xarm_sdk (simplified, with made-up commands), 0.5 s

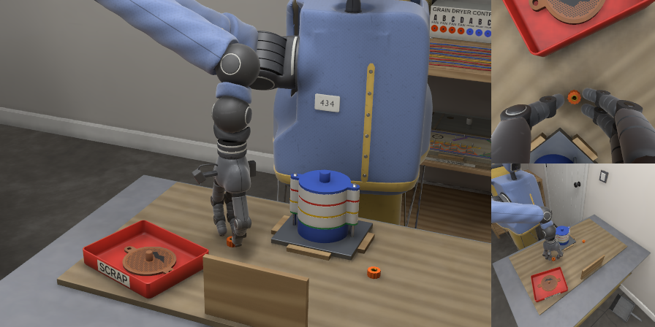R 631 -204 48, 1 0 -100, -86 -51 -1, 30, tips 0 -27 176, 15 26 178, -15 26 178. Base. Camera 2094 103 874, -90 -17 -41, -18 98 -1
arm.set_servo_cartesian([631.4, -204.2, 48.5, -179.5, -0.4, -59.1])
arm.set_gripper_position(170)
arm.move_thumb(0.0, -27.0, 176.3)
arm.move_index(15.2, 25.8, 178.2)
arm.move_middle(-15.2, 25.9, 178.0)
base.move(0.0, 0.0, 0.0)

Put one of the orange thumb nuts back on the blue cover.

arm.set_servo_cartesian([631.6, -204.1, 37.1, -179.5, -0.4, -59.1])
arm.set_gripper_position(163)
arm.move_thumb(0.0, -25.2, 176.3)
arm.move_index(15.2, 23.5, 178.3)
arm.move_middle(-15.2, 23.6, 178.0)
